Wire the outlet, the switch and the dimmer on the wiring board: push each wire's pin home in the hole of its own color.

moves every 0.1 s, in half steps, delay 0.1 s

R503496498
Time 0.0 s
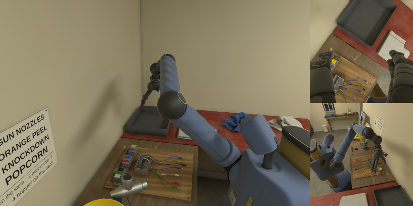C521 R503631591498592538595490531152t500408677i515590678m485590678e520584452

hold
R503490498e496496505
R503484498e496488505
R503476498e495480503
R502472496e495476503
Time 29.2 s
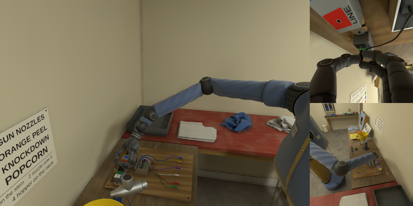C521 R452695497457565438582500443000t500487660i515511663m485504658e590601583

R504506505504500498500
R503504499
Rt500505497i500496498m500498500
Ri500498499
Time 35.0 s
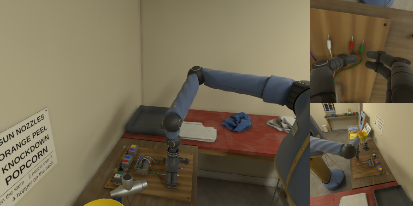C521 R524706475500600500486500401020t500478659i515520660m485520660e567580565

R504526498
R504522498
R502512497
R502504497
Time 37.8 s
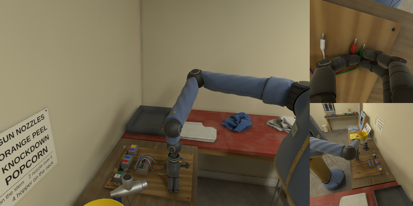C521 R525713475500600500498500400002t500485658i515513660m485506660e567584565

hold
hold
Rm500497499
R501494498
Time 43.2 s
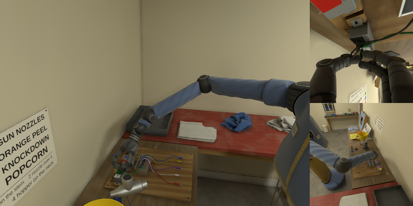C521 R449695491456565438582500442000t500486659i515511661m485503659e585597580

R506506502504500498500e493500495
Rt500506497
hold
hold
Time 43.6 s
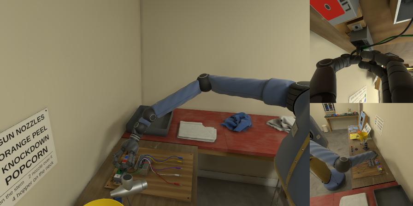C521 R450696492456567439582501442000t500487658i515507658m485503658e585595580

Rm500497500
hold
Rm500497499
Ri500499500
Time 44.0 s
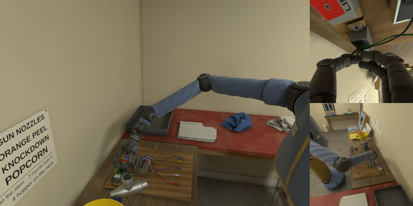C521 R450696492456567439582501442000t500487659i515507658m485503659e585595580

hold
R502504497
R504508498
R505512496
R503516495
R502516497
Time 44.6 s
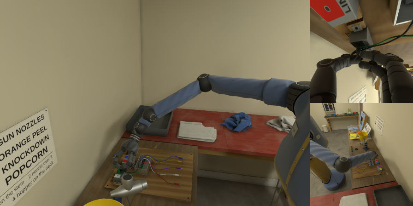C521 R450696493456567439582501442000t500487658i515506658m485503658e585595580

R502518497
R502518497
R502520497
R504522498
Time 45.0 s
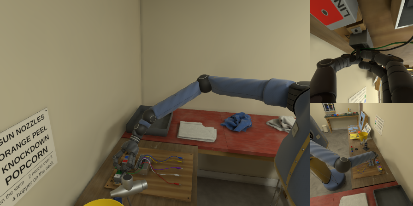C521 R450698492456566439582501442000t500488658i515506658m485503657e585597580

R504524498
hold
hold
R504508498t500503499i500501500m500498502
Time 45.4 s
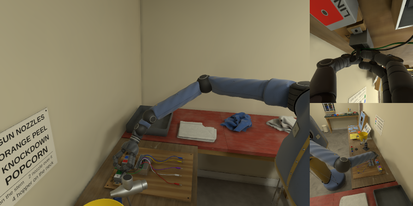C521 R450698492456566439582501442000t500488658i515506658m485504657e584597580

R504494498t500498500i500506501m500506503
R505490496t500492501i500512502m500514503
R504484498t500490502i500513502m500516503
R507466505501502498500t500491501i500511501m500516502
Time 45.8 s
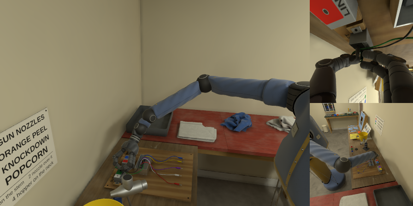C521 R451697493457567440581500442006t500484658i515514660m485511659e585596580

R509446511502506497500t500493500m500507500
R523444513503516492500i500502500m500502500e521468519
R534452511505524486500t500499500e525466520
R547460506505526482500t500502500i500499500e522464518
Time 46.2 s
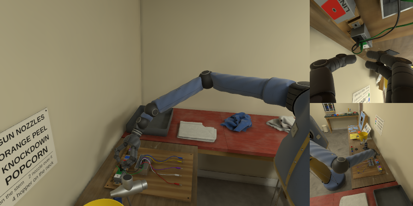C521 R454688496454570445576498435023t500476659i515521660m485521660e589591584

R554466503506528480500
R560474500508528478500
R564478498508528478500
R564482498508528478500
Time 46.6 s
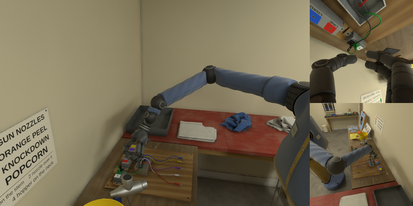C521 R466682497455578458560491420020t500478659i515521660m485521660e594583588

R566484497506528477500
R566488497506528477500e502470501
R564492498506528477500
R564496498506528477500
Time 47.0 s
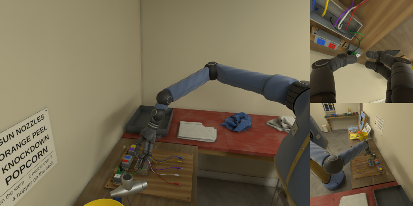C521 R480679498459586470539487409020t500478659i515521660m485521660e597577589

R566504499507528476500
R565506501509528477500
R564512503508528478500e487488491
R565518504506528477500e487490491
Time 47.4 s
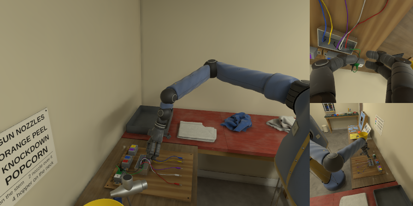C521 R494680499468593482517487402020t500478659i515521660m485521660e596574588

R565522504507528476500e482494488
R563526504507528476500e479500485
R564534505506528477500e482508488
R564542505508528478500e482512490
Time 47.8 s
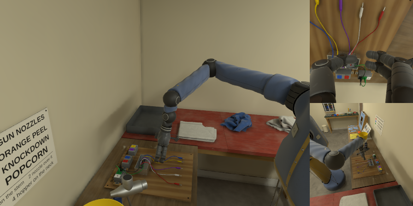C521 R508686501481598492493490401020t500478659i515521660m485521660e593572586

R564548505508528478500e477518484
R563548500508526478500
R559546495505524482500
R547536491505516486500
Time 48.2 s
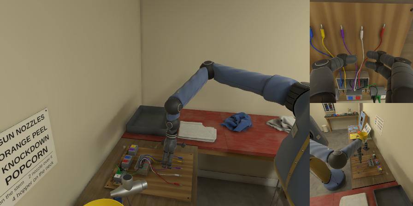C521 R522697502494600499472497404020t500478659i515520660m485521660e589575584

R534528489504510491500
R518512491
hold
hold
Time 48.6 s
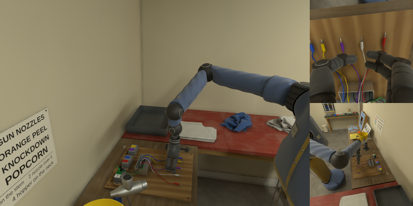C521 R528702501500600501466501406020t500478659i515521660m485521660e587579582

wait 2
R505508496498500499500
R512520494
R515532493
R513536492e499522502
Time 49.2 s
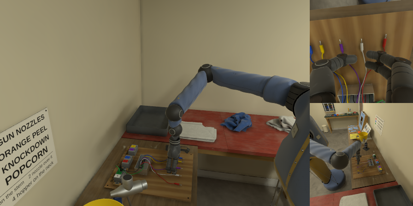C521 R529705501500600500466500406020t500478659i515521660m485521660e587580582

R509532494
R505524496
R502516497
R502512497
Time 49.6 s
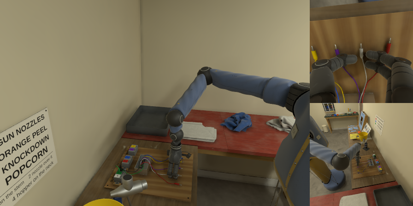C521 R531712500501600500466500406020t500478659i515521660m485521660e586584582

R501504498
hold
hold
R501500498
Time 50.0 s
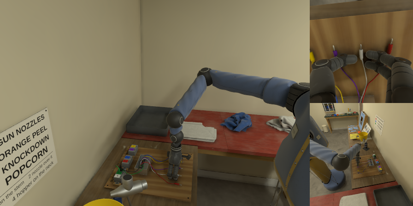C521 R531714500500600500466500406020t500478658i515520660m485521660e586586582

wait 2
Rt500504500i500495500m500495500
R501498498
Rt500504500i500495500
Rt500503500i500495500m500496500
Rt500503500i500495500m500496500
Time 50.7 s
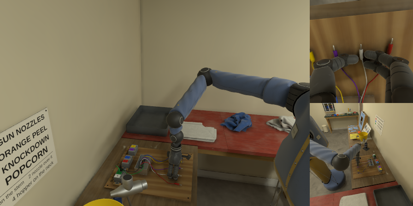C521 R531714500500600500466500406012t500482658i515516660m485516660e586586582

Rt500503500i500495500m500496500
Rt500504500i500495500m500496500
Rt500504500i500495500m500496500
Rt500499500i500501500m500495500
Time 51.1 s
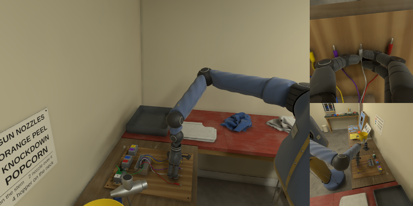C521 R531714500500600500466500406004t500485659i515511660m485512660e586586582

Ri500501500m500495500
Rm500495500
Rm500495500
Rm500495500
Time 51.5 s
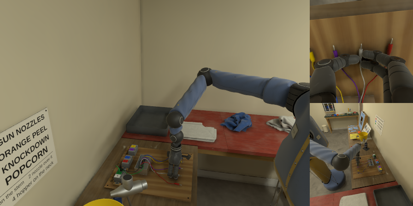C521 R531713500500600500466500406003t500484659i515511660m485508660e586586582

Rt500503499i500498499m500499499
Rt500505498i500497498m500499498
R503498499
R501490498i500497499
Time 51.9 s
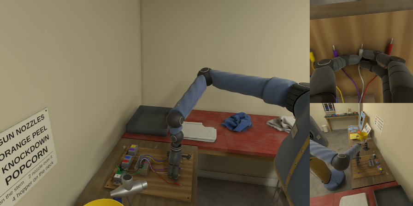C521 R531714500500600500466500406001t500484658i515511660m485506660e586586582

R501480498499498502500
R497462498498494506500m500498499
R491446496497490508500
R476436489496484512500
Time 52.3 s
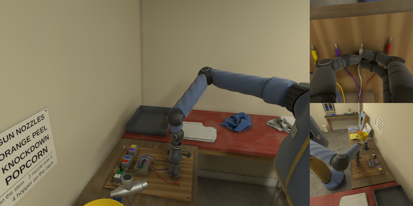C521 R530710500498600499468499405001t500485658i515510660m485506660e588584583

R464436482495478518500e521472512
R452442479494474520500e520476514
R445448477494472520500e520486514
R441454476492472522500e520492514
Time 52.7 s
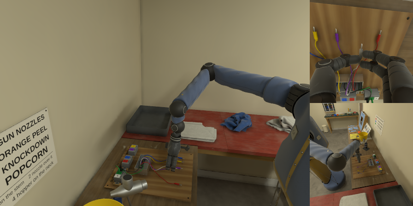C521 R523697497487599494483492402000t500485658i515510660m485506660e592578586

R441464476492472522500e520504514
R438464477491474523500e519504511
R438470477491474523500
R438470477494472523500
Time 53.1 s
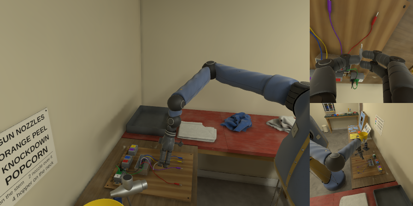C521 R511689493476596486503487401000t500486658i515510660m485506660e594576587

R434468476494472523500
R433476478491472523500
R432480480491472523500e509520508
R430486481491472523500e503518502
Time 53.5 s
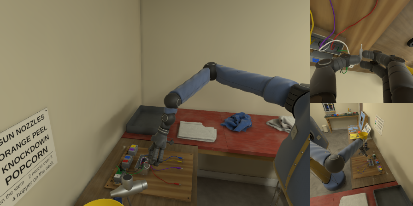C521 R494682487464589474529484406000t500486658i515510660m485506660e595578588

R429488480493474524500
R430496481492474522500
R425492485491472523500
R423500485491472523500
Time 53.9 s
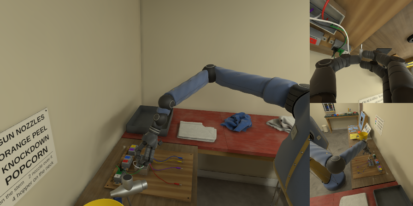C521 R478679483457581461550486415000t500486658i515510660m485506660e594582587

R421506487493474524500e477530484
R420514489493474524500
R420520489492472522500
R428530492494474520500
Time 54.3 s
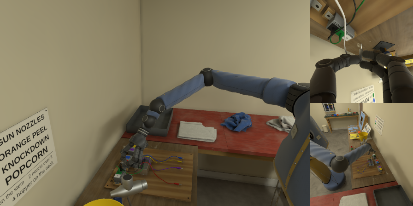C521 R460680480454571447569492428000t500486658i515510660m485506660e588587583

R438536491494480520500t500503499i500497499m500498499
R460538492495486514500i500496498
R480534494496492509500t500504498m500497499
R492520494t500505498i500495498
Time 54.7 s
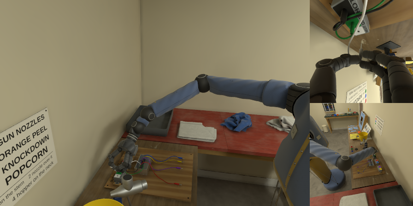C521 R447688479455564437581498441000t500486658i515510660m485506659e581596577

hold
Rm500497498
hold
R502498497t500505497
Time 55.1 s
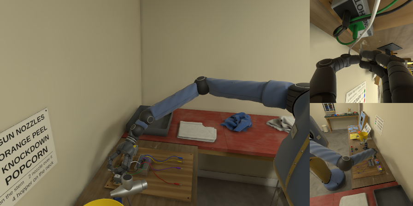C521 R445690478455562436582499442000t500486659i515510660m485505660e580599576

hold
hold
R501504498502498501500e495500494
R499510497e491502492
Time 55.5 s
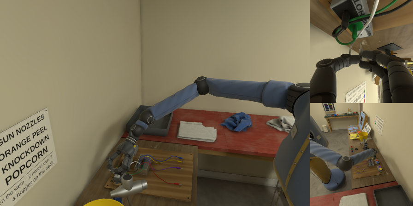C521 R445691478455562436582499442000t500486659i515510660m485505659e580599576

R501512498
R506514502
R507508505
R507506505
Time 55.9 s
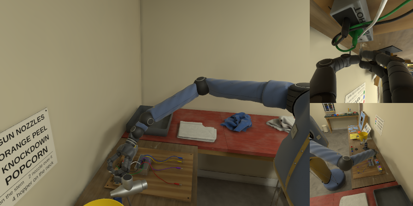C521 R446694479455562436582500443000t500486659i515510660m485505659e580599576

R506504502
R504506501
R505504503
R507504505
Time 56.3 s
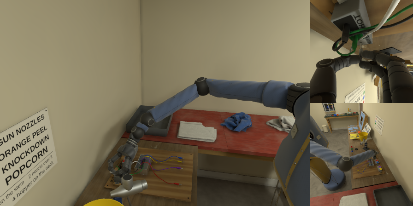C521 R446695479455562435582500443000t500486659i515510660m485505659e580600576

R507506507
R507504507
R505498506501500498500
R509498508504500498500
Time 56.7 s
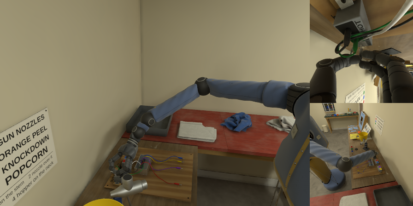C521 R447695481455562436582500443000t500486659i515510660m485505659e581600577

R509498511505500496500
R511500512505500496500
R509502511505500496500
R509504508
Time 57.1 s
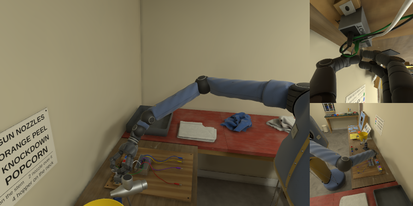C521 R448695484456565438582500443000t500486659i515511661m485504658e582598578

R507506505504500498500
R506506502504500498500
R504502498i500498499m500498500
hold
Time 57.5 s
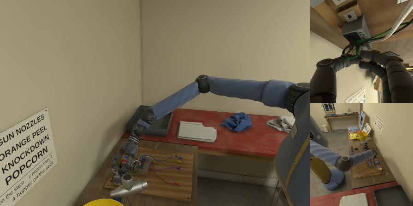C521 R449696486457567439582501443000t500487658i515506658m485504658e582597578

hold
hold
hold
R502506497
R503510495
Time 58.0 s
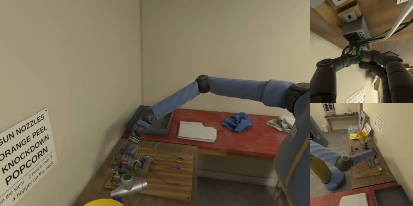C521 R449696486457567439582501443000t500487658i515505658m485504658e582597578

R503514495
R503516495
R503518495
R503516495
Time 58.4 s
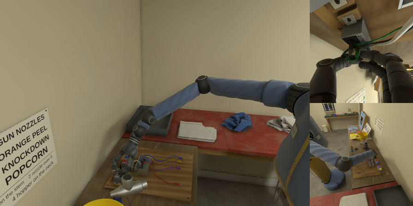C521 R449698486457567439582501443000t500487658i515505658m485503657e582598578

R503518495m500498501
R503522495
hold
Rt500505498
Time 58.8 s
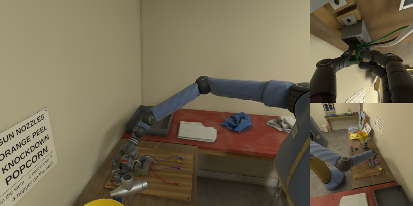C521 R449698486457567439582501443000t500487658i515505658m485503656e582599577

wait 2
R503506495t500504498i500501500m500500502
R503494495t500499500i500507501m500507503e498490499
R502488497t500493501i500513502m500514504e494490498
R504482498t500491502i500514502m500516504
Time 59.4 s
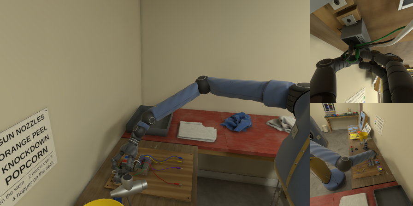C521 R449698486457567439582501443000t500487658i515507658m485504656e582597578

R509466501501502498500t500492501m500514502
R510444510501508496500t500496500m500506500
R522442520504518491500m500502500
R539452524506524485500
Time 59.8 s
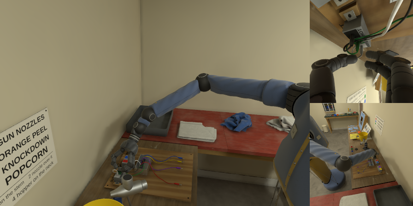C521 R450691487457568441580499440019t500478659i515520660m485521660e584593580

R553460529505528482500
R562468533505530479500
R570474536506532477500e538468526
R572478537506530477500e536468525
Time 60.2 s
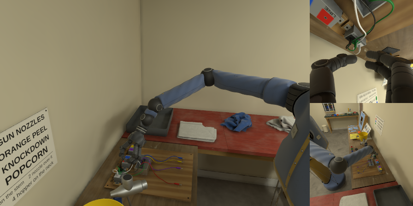C521 R461683495454576453565492425020t500478659i515521660m485521660e593586586

R573482538505530479500
R575486539506530477500
R575490542506530477500e530472516
R574494544506530477500
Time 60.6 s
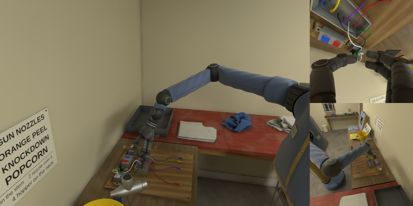C521 R477680504457584466544487411020t500478659i515521660m485521660e602580592

R576496545504532476500
R578500549504532476500
R576506552506530477500
R575512557507530476500e523484509
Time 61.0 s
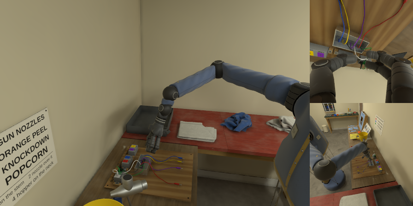C521 R494680515464591478520484403020t500478659i515521660m485521660e610576596

R575516557507530476500
R576520559506532477500
R576526562506532477500
R577534565506530477500
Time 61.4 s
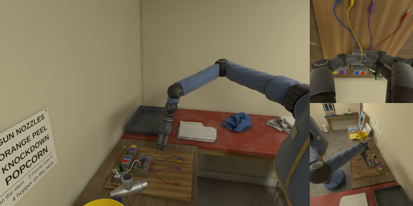C521 R510683528475596489494487401020t500478659i515521660m485521660e617574599

R575540561506530477500e519506508
R575546554506530477500
R570548536506528477500
R565550515505526482500
